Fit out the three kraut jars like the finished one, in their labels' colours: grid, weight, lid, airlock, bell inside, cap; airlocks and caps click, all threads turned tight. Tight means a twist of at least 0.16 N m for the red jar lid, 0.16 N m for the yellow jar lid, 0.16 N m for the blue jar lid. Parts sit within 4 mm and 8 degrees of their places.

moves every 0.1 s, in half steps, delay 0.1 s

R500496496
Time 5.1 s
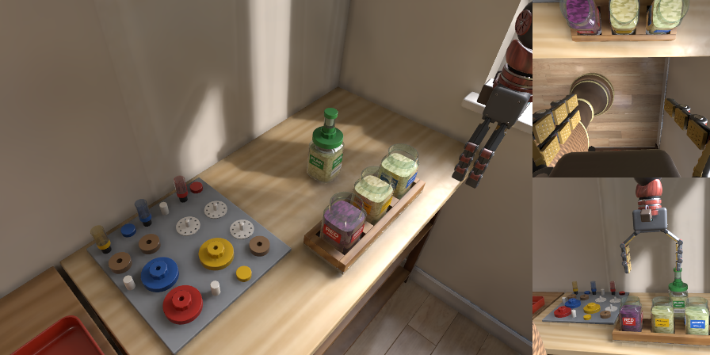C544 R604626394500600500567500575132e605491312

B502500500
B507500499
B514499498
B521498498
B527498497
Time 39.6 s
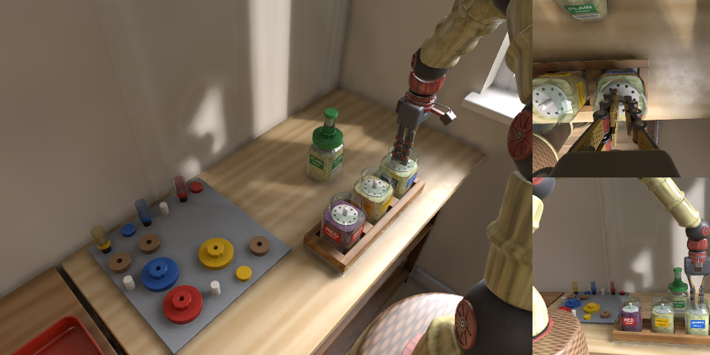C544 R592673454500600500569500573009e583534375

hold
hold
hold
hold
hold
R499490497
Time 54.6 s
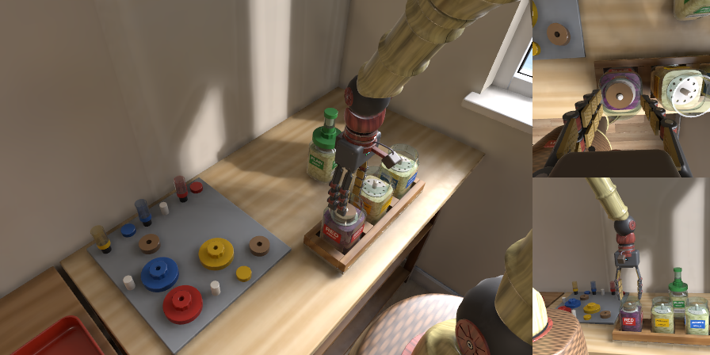C544 R547664407500600500569500572066e564514343

R458468495
R424482496
R395500492
R381514493
R379524494
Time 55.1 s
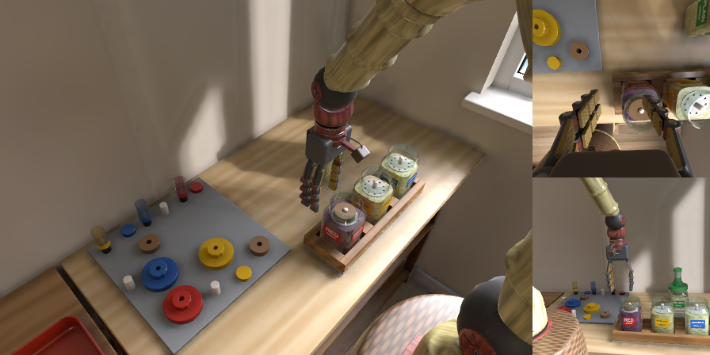C544 R529660406501600500569500572072e558513341

R379528494
R379530492
R379532492
R381534493
R381534493
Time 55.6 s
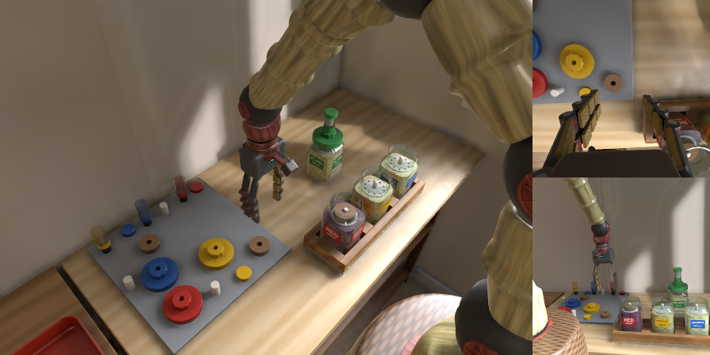C544 R495669405502600500569499572072e540521348

R381536493
R380536495
R382536496
R382536496
R382536496
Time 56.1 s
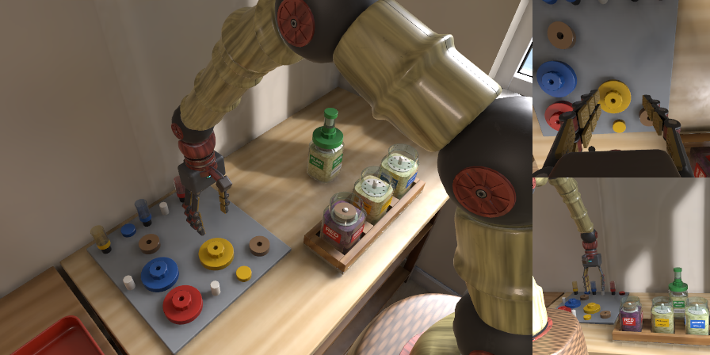C544 R462680403502600499569499572072e519535352

R380534495
R382534496
R390530497
R404524496
R432516497
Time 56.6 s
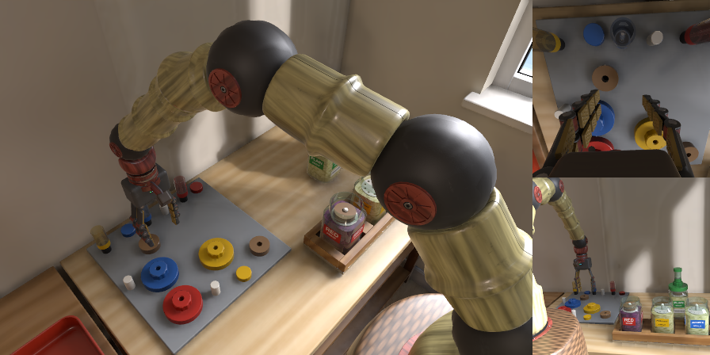C544 R428690402502600499569499572072e497556354

R459508500
R484500502
hold
hold
R502496501
